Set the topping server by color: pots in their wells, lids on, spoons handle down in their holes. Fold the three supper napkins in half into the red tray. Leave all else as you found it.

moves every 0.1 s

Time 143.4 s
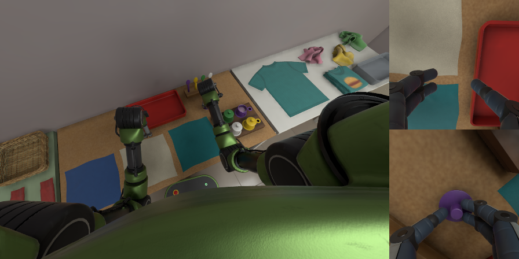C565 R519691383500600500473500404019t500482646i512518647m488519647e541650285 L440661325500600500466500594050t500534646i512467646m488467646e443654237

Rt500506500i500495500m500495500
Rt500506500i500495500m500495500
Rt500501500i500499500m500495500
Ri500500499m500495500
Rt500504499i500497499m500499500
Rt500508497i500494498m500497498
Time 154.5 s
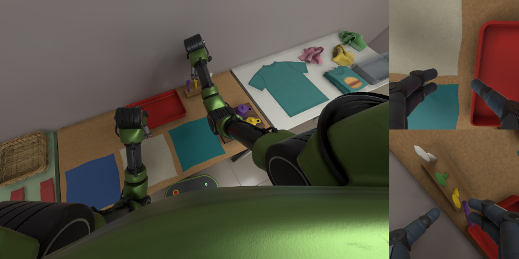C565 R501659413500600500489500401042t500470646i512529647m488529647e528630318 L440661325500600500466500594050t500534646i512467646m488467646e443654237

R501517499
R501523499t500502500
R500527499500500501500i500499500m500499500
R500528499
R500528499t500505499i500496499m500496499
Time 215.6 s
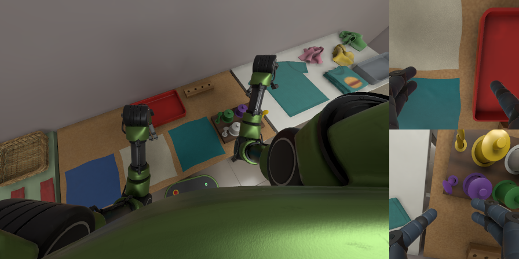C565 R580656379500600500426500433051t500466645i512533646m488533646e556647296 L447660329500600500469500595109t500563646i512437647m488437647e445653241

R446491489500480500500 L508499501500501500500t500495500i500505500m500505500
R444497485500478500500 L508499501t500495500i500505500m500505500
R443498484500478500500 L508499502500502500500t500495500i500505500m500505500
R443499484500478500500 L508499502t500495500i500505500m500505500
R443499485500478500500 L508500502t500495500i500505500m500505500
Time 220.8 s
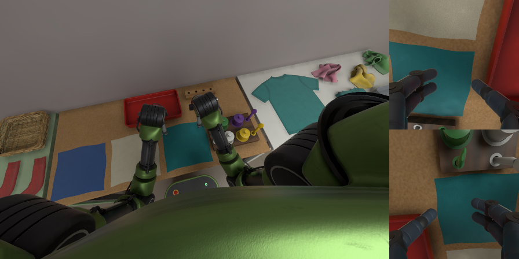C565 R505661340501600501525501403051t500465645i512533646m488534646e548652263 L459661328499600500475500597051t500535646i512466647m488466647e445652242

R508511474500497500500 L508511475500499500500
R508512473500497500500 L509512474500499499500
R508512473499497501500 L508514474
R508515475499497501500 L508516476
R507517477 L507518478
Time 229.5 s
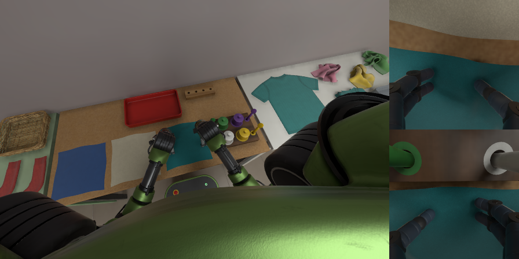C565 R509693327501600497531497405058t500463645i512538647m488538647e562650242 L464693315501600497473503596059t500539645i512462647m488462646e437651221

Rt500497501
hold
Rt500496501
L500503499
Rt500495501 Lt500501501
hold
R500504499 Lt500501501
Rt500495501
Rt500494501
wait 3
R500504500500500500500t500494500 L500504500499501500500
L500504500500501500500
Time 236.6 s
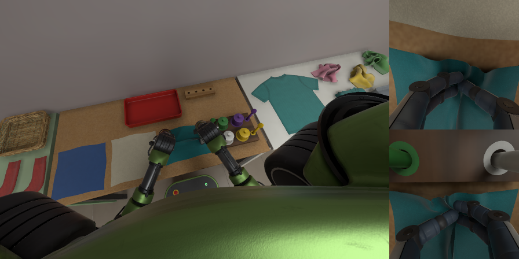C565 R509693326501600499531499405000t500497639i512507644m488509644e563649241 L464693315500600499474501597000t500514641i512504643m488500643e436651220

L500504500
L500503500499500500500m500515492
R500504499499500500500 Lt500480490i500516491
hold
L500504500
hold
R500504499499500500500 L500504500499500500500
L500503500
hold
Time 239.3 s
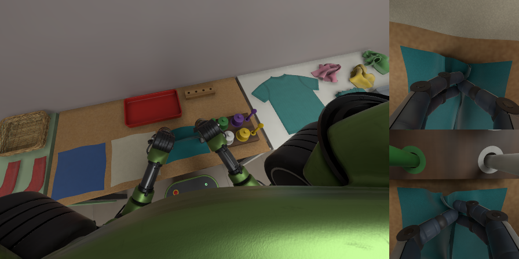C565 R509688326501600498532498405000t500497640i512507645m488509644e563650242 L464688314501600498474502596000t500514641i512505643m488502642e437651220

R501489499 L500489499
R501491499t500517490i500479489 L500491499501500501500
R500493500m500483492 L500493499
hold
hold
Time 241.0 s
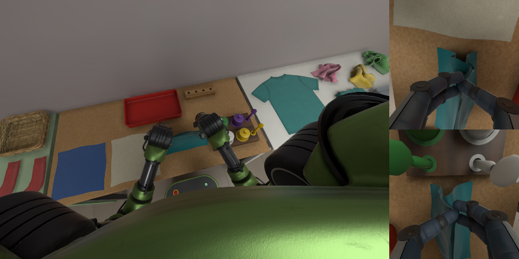C565 R509672326500600500530500405000t500497640i512507645m488509644e560650245 L464672314500600499474501597000t500514641i512505643m488502642e438652224

R500474503500501500500 L500474500
R499474505500502500500 L499475503
R498475507500502500500 L499475505
R498477509500502500500 L498478506500501500500
R498481509500502500500 L498480507
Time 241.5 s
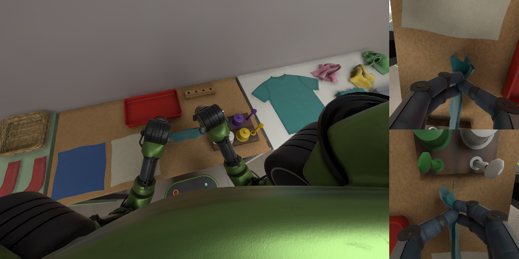C565 R508662329500600500528500404000t500497640i512507645m488509644e555652251 L463662316500600500474500597000t500514641i512505643m488502642e441652230

R498486507500502500500 L498485505
R499490505 L499490503
hold
R500497500 L500497500
hold
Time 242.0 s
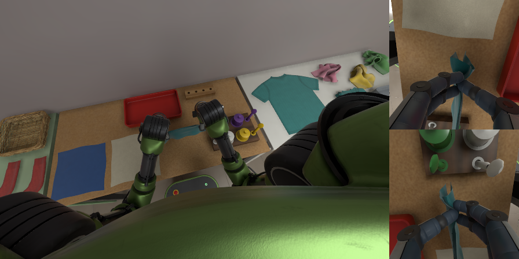C565 R508659331500600500526500403000t500497640i512507645m488509644e552652255 L463659317500600500475500597000t500514641i512505643m488502642e442652234

hold
hold
hold
L500500499
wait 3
B500506500
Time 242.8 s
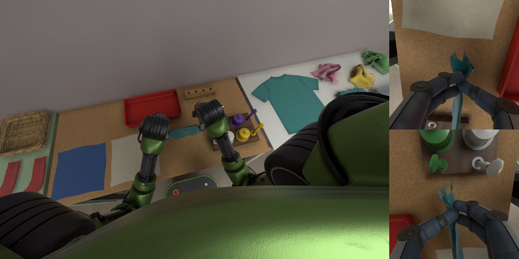C565 R508659331500600500526500403000t500497640i512507645m488509644e552652256 L463659317500600500475500597000t500514641i512505643m488502642e443652234

B499519500
B499534500
L494500497500500499500 B499546500
B499555500
B499560500
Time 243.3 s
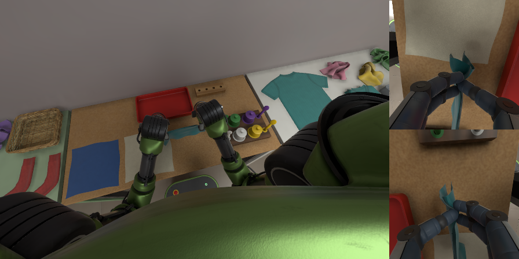C565 R503660332500600500527500404000t500497640i512507645m488509644e552653259 L458660318500600500474500596000t500514641i512505643m488502642e442653235

B499559501
B498553501
B498543500
B499530500
B500515500
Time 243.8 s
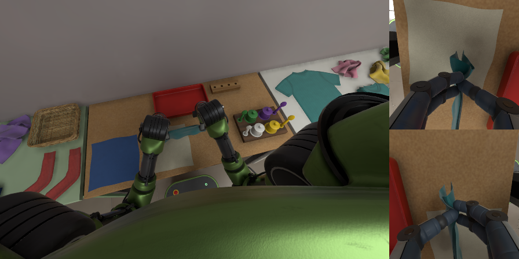C566 R509662330500600500526500404000t500497640i512507645m488509644e555656255 L464662316501600500475500597000t500514641i512505643m488502642e445656233

hold
hold
hold
hold
hold
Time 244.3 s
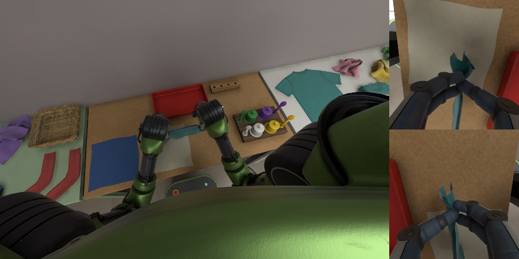C565 R510660330500600500527500404000t500497640i512507645m488509644e554654255 L465660316500600500474500597000t500514641i512505643m488502642e445654233

hold
hold
hold
hold
hold
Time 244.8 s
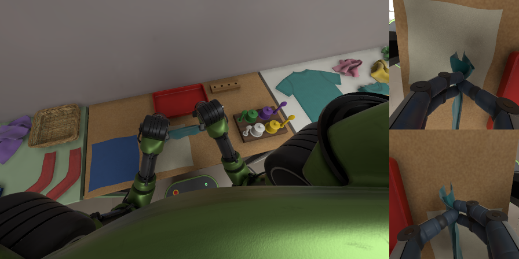C565 R510660330500600500527500404000t500497640i512507645m488509644e555654255 L466660317500600500474500597000t500514641i512505643m488502642e445654233

hold
hold
hold
hold
hold
hold
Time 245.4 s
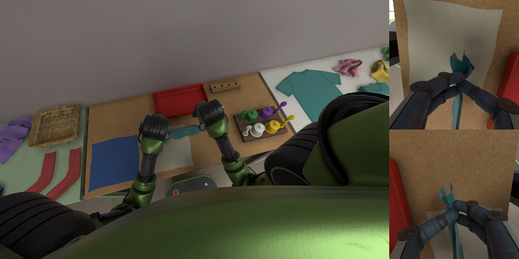C565 R510660330500600500527500404000t500497640i512507645m488509644e555654255 L466660317500600500474500597000t500514641i512505643m488502642e445654233

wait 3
R500499500 L500499500
R500499501 L500499501
R500499504 L500500504
R500500506 L500500506
R500500510500501500500 L500500510
R500499512 L499499512
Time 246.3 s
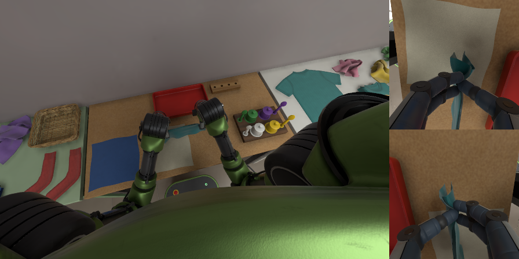C565 R510660332500600500527500404000t500497640i512507645m488509644e554654257 L466660318500600500474500597000t500514641i512505643m488502642e446654235

R499499515 L499499515
R499499517500501500500 L499499517
R499499521501502500500 L500499521
R499499524501502500500 L499500523
R499500526501502500500 L499500526
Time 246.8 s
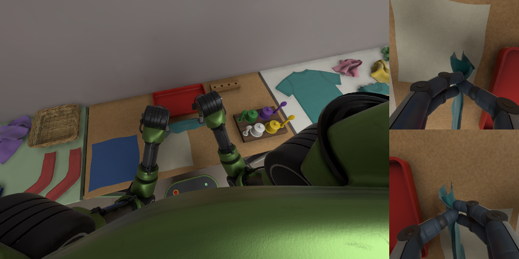C565 R510660341500600500524500403000t500497640i512507645m488509644e550654263 L465660327500600500474500597000t500514641i512505643m488502642e448653242

R499501527500502500500 L499501526
R499502527500502500500 L499502527
R499504527500502500500 L499503527500499500500
R499505526501502500500 L498505527
R499505526501502500500 L499505527
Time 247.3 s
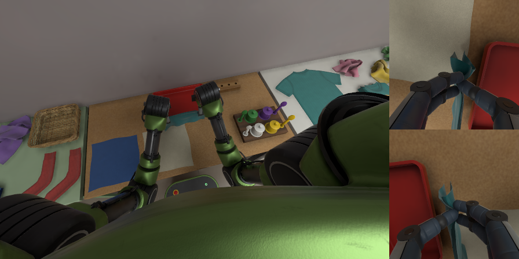C565 R509662353500600500522500402000t500497640i512507645m488509644e546653271 L465662339500600499474501596000t500514641i512505643m488502642e450652251

R499506526501502500500 L498507526
R498506527501502500500 L498507526
R498508526500503500500 L498508526
R498508526 L498508525
R497509525500502500500 L497509525501499500500
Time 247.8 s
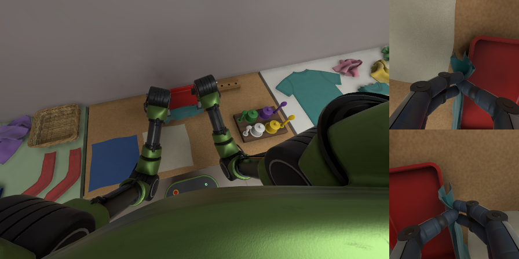C565 R508665364500600500518500402000t500497640i512507645m488509644e543651279 L464665350500600499474501596000t500514641i512505643m488502642e451649259

R496510525501502500500 L496510524
R496511524501502500500 L495510524
R496512524501503500500 L495511524t500479490
R495512523 L495512524
R494512523501502500500 L494513523
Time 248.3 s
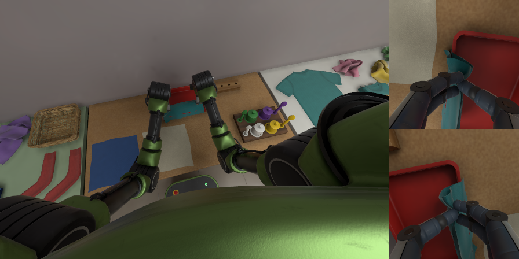C566 R507669374500600500515500401000t500497640i512507645m488509644e541649285 L462669360500600500473500596000t500514641i512505643m488502642e452647266

R494513523500502500500 L494513523m500515492
R494513523500502500500 L494513522i500518490
R494514523501502500500 L494514522
R494514522501502500500 L494514522
R494514522 L493514522t500478489m500515491
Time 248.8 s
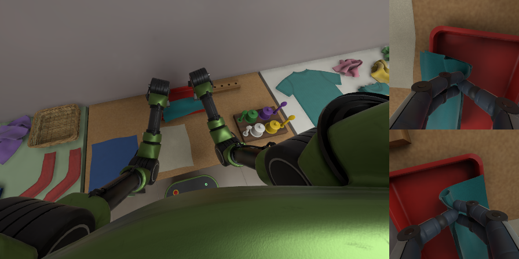C566 R504676385500600500512500401000t500497640i512507645m488509644e538647292 L460676371500600500473500596000t500514642i512505644m488502643e452644272

R494514522 L494515522
R495515521 L494516521501499500500
R495516521 L494516521
R495516520 L494515520
R495515519 L495515519
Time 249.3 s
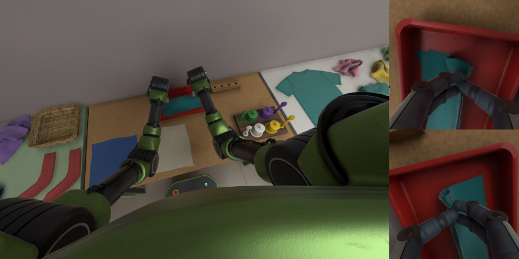C566 R501683394500600500512500401000t500497640i512507645m488509644e536644298 L457683380500600500472500596000t500514642i512505644m488502643e451641279

R495514518 L495514517
R496513516 L496513516
R497511514 L496511513
R498509511 L497510511
R498507508 L497508508
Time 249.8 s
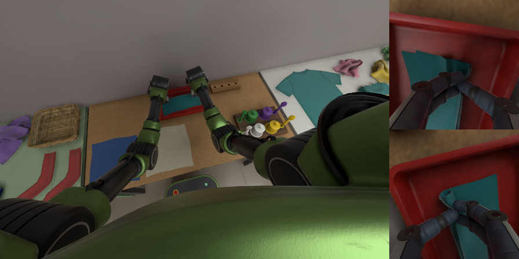C566 R500689401500600500512500401000t500497640i512507645m488509644e534641304 L455689387500600500472500596000t500514642i512505644m488502643e451637284

R498505506 L498505507
R498504504 L498504504
R499503503 L499502503
hold
hold
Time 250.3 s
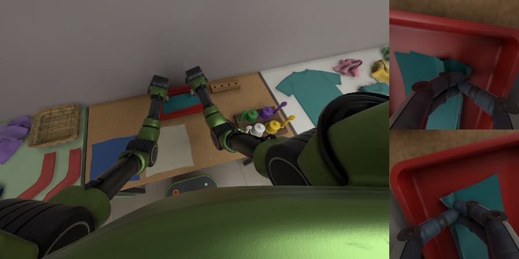C566 R499691404500600500512500401000t500497640i512507645m488509644e533639306 L455691390500600500472500596000t500514642i512505644m488502643e451636286

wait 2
Li500517489
Rt500509495i500487493m500490495 Lt500485493i500507494m500506495
Rt500493503i500503499m500503500 Lt500498500i500488501m500489501
Rt500481505i500514501m500512502 Lt500508503i500480502m500478503
Rt500479506i500516501m500514502 Lt500511504i500478503m500477504
Rt500483504 Lt500511504i500479503
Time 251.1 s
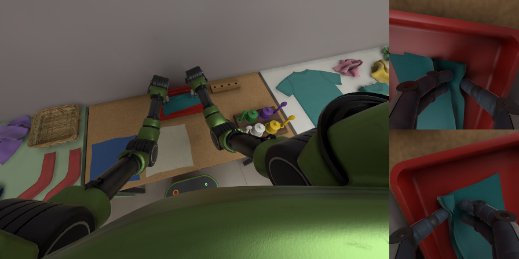C566 R499691404500600500512500401022t500480645i512519646m488519646e533639306 L455691390500600500472500596019t500521645i512486646m488482646e451636286

Rt500493502i500506501m500505501 Lt500505501i500488501m500493501
Rt500499500
Li500499500
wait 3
R500496499 L500496499
R500492499t500498500i500501500m500502500 L500493499t500501500i500498500m500498500
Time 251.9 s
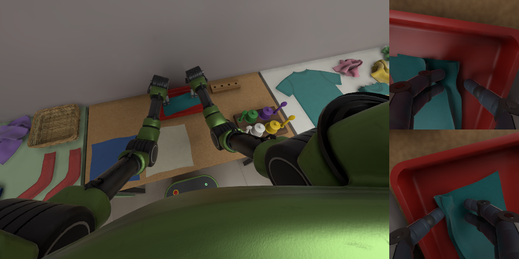C566 R499691404500600500512500401028t500477645i512523647m488522647e533639306 L455690390500600500472500596028t500523645i512478647m488478647e451636286

R500484499 L500485499
R500477499t500497500i500503500m500503500 L500479499t500503500i500497500m500497500
R500472497 L500473497
R500470493499500500500t500497500i500504500m500503500 L500470494499500500500t500504500i500497500m500497500
R500471488 L500470489
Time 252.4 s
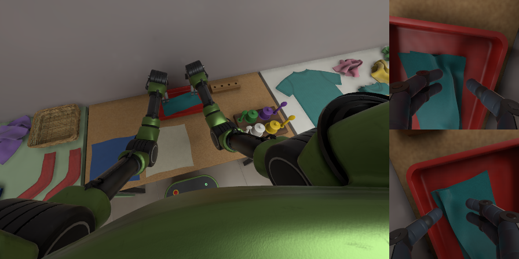C566 R499681403500600500512500401036t500473645i512526647m488526647e533639306 L455681389500600500472500596036t500527645i512474647m488474647e451636286

R500472483t500496500i500504500m500504500 L500471485t500503500i500496500m500496500
R501474480 L500474482t500502500
R501475478500499500500t500497500i500503500m500504500 L501475480t500503500i500496500m500496500
R501476478t500498500 L501477480
R501478480t500498500i500502500 L501478481t500502500
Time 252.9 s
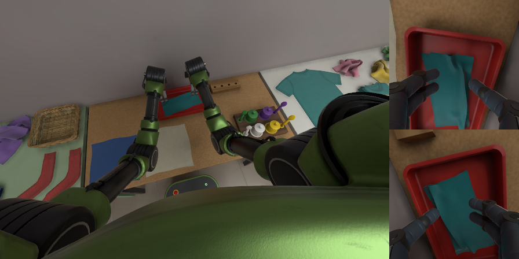C566 R500671396500600500512500401043t500469645i512530647m488530647e534642302 L455671382500600500472500596043t500531645i512470647m488470647e451639282

R501483484 L500483485
R500489489 L500488490t500501500
R500494494 L500493495
hold
hold
hold
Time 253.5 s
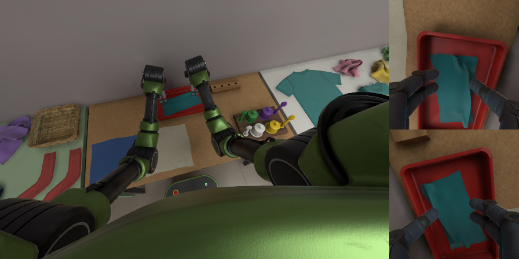C566 R500666391500600500512500401046t500468645i512531647m488531647e534642300 L455666379500600499472501596045t500532645i512469647m488469647e451640281

R499499496 L499499496
R498499492500499500500 L499499492
R497499485 L497499485
R496499478 L496500478
R494499469500498500500 L493499469
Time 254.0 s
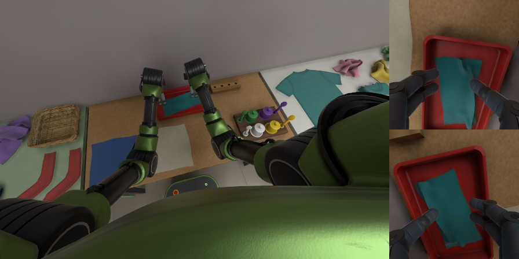C566 R499666386500600500513500401046t500468645i512531647m488531647e534644297 L454666373500600500472500596045t500532645i512469647m488469647e450642277

R492499461i500499500 L492499462
R490499454500497500500 L490499456
R490499450 L490500451
R489500448500497500500 L489500449500501500500
R489501448t500501500m500499500 L489501448i500501500m500501500
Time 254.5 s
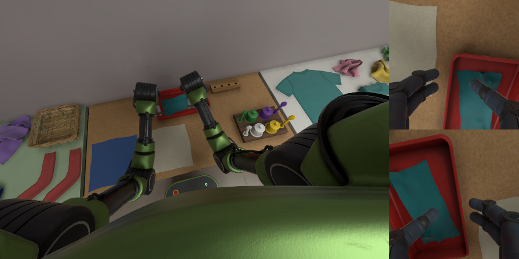C566 R495666367500600500517500401045t500468645i512530647m488531647e537649285 L450666355500600500472500596045t500532645i512469647m488469647e448649262

R490502448500497500500 L489502449t500499500
R490503448499497500500i500499500 L490504449
R490505448t500501500 L490505449t500496499i500503499m500503499
R490507448499498500500m500499500 L490507449t500499500i500501500m500501500
R491509448499498500500t500501500 L491508449499500500500
